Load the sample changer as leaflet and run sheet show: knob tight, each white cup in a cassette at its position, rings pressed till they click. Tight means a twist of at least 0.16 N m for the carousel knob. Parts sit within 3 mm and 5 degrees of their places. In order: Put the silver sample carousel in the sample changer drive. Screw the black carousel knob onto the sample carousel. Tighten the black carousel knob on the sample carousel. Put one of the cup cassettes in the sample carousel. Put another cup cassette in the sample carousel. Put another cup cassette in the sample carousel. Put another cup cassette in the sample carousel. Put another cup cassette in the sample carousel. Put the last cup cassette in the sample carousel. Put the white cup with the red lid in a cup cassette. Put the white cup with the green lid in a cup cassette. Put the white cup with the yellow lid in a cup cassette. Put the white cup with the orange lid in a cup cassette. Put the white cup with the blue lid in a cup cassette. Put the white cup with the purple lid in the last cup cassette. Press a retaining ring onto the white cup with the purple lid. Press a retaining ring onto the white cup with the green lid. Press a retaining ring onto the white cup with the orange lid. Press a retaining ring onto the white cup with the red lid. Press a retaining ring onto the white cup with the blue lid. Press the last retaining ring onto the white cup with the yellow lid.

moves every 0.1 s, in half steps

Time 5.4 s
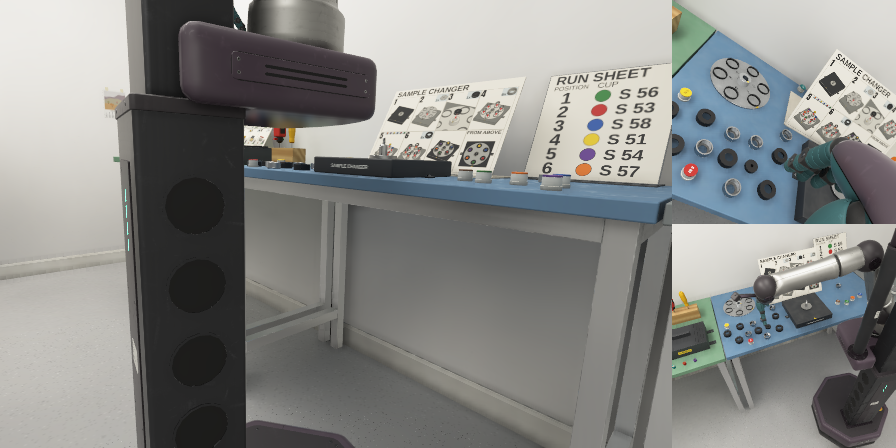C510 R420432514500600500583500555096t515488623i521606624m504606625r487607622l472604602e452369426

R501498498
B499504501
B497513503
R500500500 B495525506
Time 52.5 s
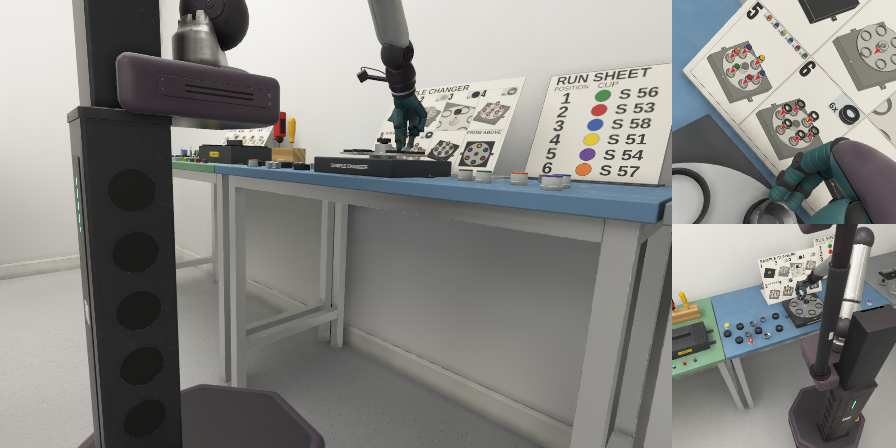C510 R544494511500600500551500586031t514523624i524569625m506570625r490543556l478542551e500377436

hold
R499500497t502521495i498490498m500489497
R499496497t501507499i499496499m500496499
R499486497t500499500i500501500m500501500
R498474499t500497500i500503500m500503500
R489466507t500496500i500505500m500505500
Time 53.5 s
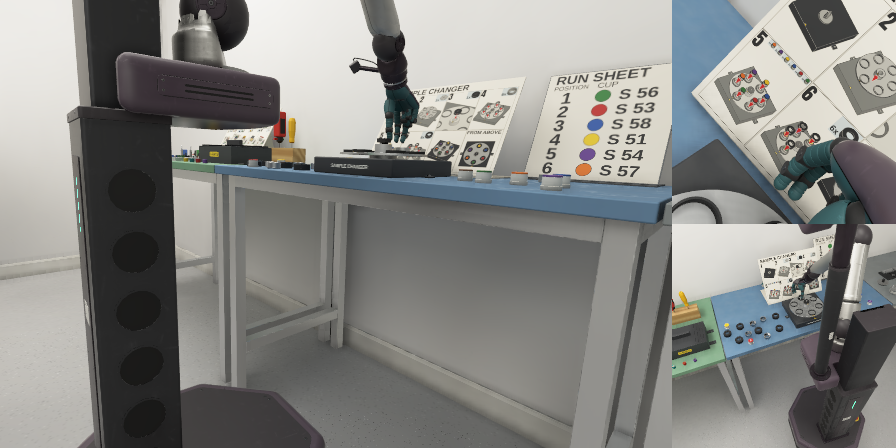C510 R537487516500600500550500586057t515510624i524583625m506583626r490541560l478540554e493372440

R395506578500494500500r500500504l500500503
R387512584500494500500l500500502
R385518585r500500502l500500502
R384520587500496500500
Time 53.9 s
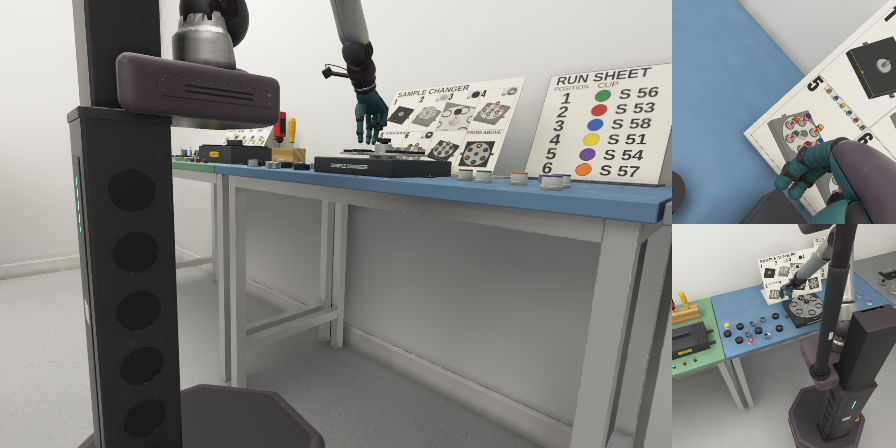C510 R518490531500600500548500588057t515511624i523583625m506583626r490541564l478539558e482369456

R385524585500494500500r500499501
R386528585501494498500r500499501
R390530580501494498500
R401530573
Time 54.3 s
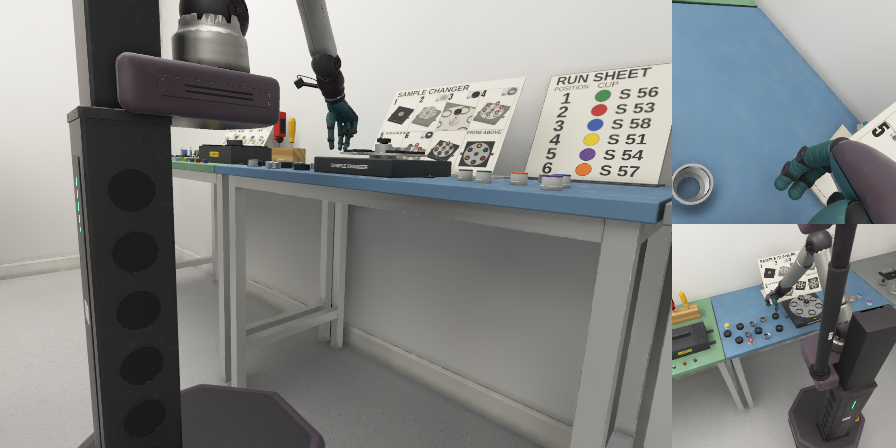C510 R498495546500600500545500589057t515511624i523583625m506583626r490540565l478539559e466371473

R418530560500496500500
R441530540
R463524524
R482516511
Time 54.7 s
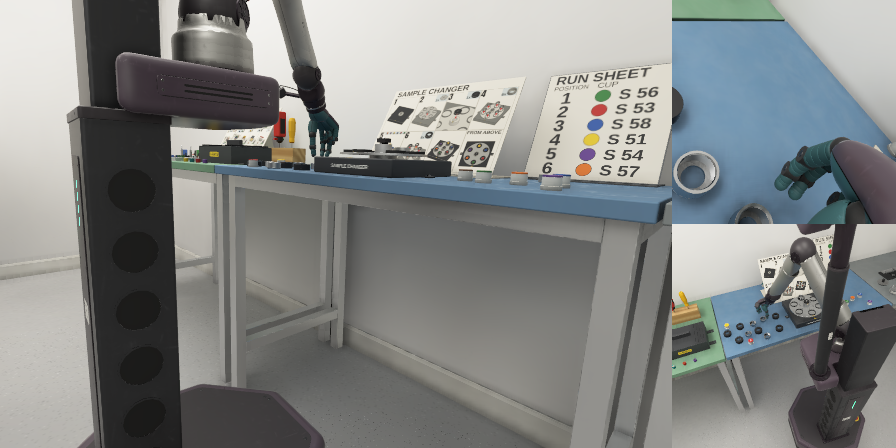C510 R486500555500600499543501590057t515511624i523583625m506583626r490540566l478539559e456375483

hold
R498500499
hold
hold
R499508497
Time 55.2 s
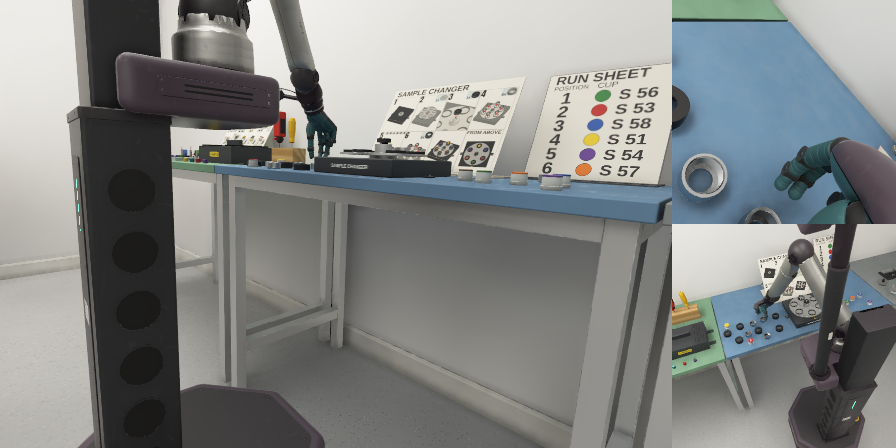C510 R485501555500600500543500590057t515511624i523583625m506583626r490540566l478539559e455376484

R499518496
R499528496
R499528496
R499520497
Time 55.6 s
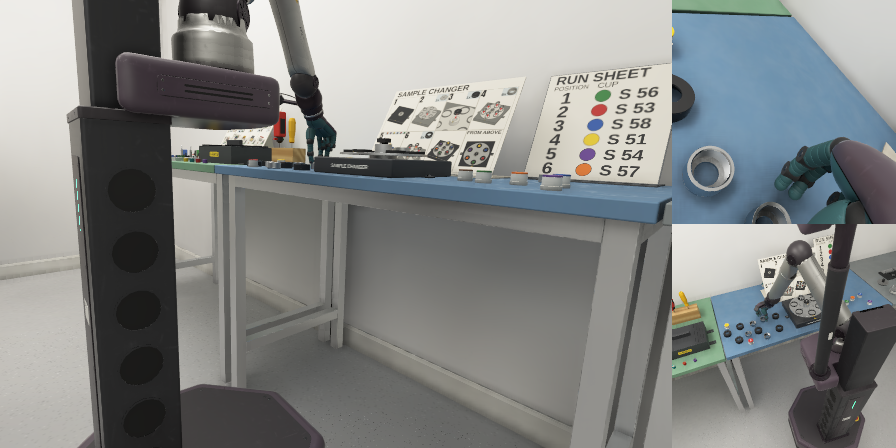C510 R485505555500600500543500590057t515511624i523583625m506583626r490540566l478539559e456378486

hold
hold
hold
R501498498t500506500i500494500m500494500
R503500499t500512500i500488500m500488500
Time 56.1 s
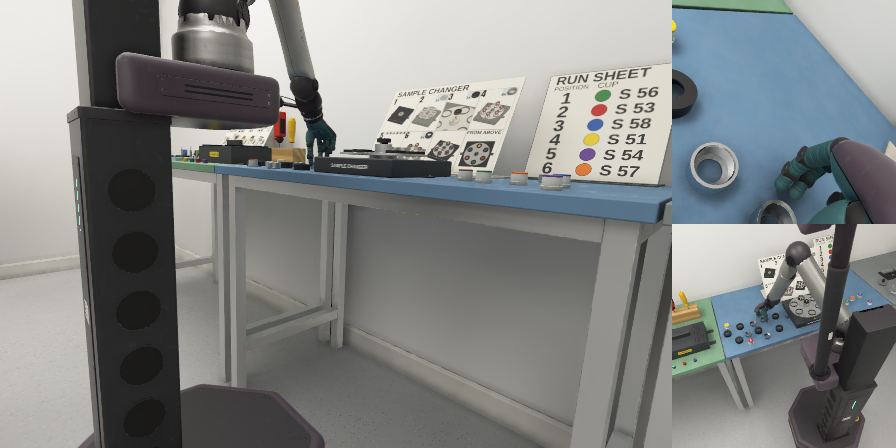C510 R484507555500600500543500590055t515512624i523582625m506582626r490540566l478539559e456379487

Rt500512500i500488500m500488500
Rt500511500i500488500m500488500
Rt500497500i500495500m500494500
R499496496t501503499i500498499m500497499
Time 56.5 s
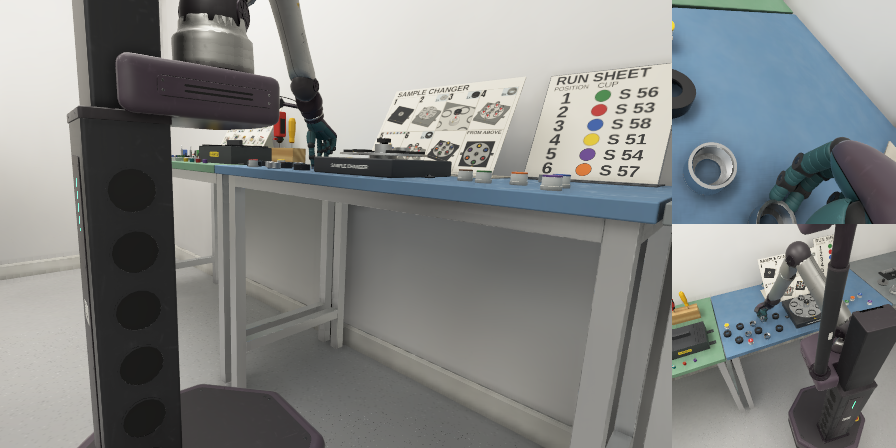C510 R485507555500600500543500590034t514520625i524569626m506570626r490540566l478539559e457379487

R499484496t502517496i499494498m500494497r500500498l501500498
R502468494t503530492i499490497m500490496r500500497
R514444481t503530491i498487497m499488495l501500497
R532430464t502530491i498485496m499485494r500500497
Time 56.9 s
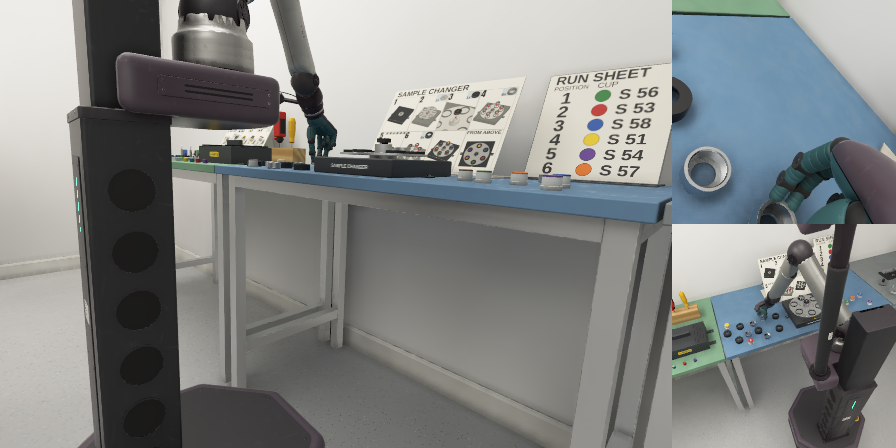C510 R485502554500600500543500590032t515523624i524569625m506570625r490540563l479539557e456377484

R560424437500502500500i498484496r500500497l500500498
R581430417l500500498
R594442402500502500500i498485496r500500497l500501498
R599452400500502500500t503528491i498486496m500486495l500501498
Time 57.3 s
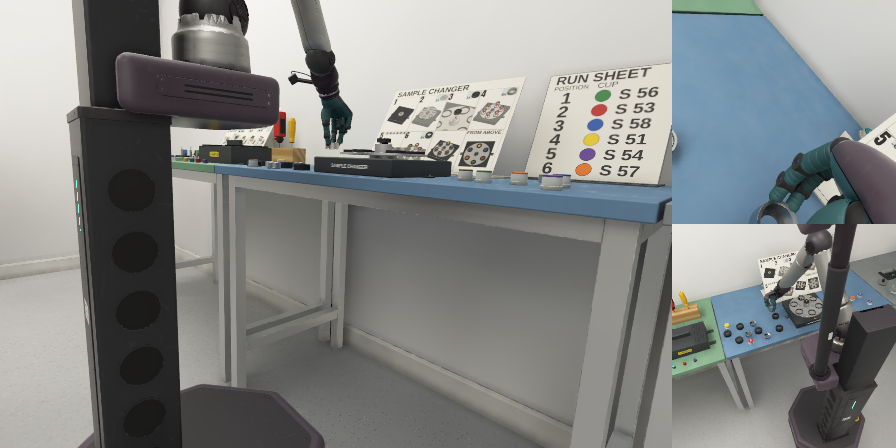C510 R498490542500600500544500590031t515522624i524568625m506570625r491540560l479540554e466368468

R598464399
R597472401500504500500t503527492i498487496r500501498l500501498
R591484407t503526492m500487495
R581494417l500501498
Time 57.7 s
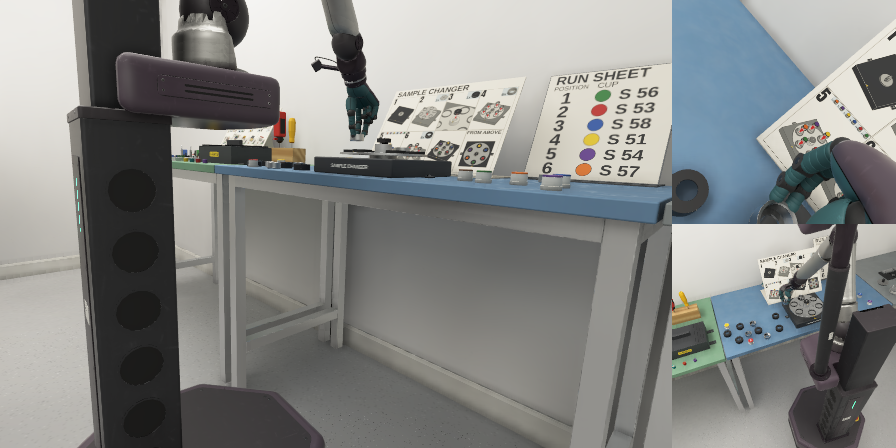C510 R515485525500600500546500589031t515522624i523569625m506570625r491541558l478541552e479366449

R560506437r499501499
R538514460
R517516480
Rr500501499
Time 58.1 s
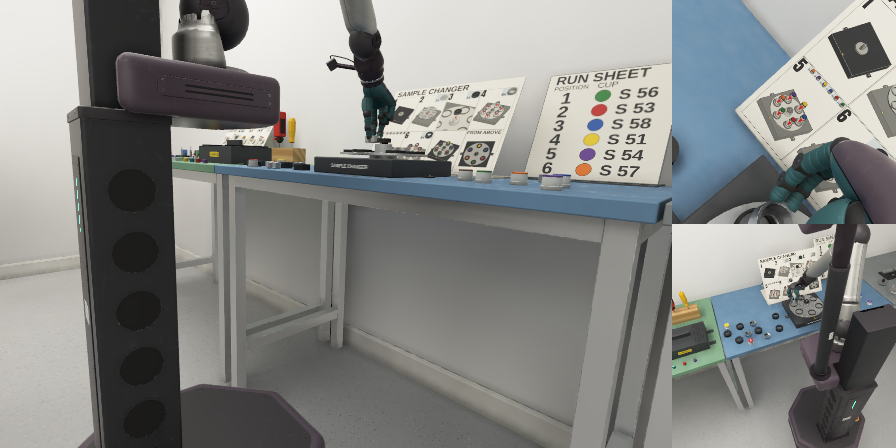C510 R524487517500600500546500589031t515522624i523569625m507570625r490542557l478542551e487368441

R501504496
hold
hold
R499500497
R498508499
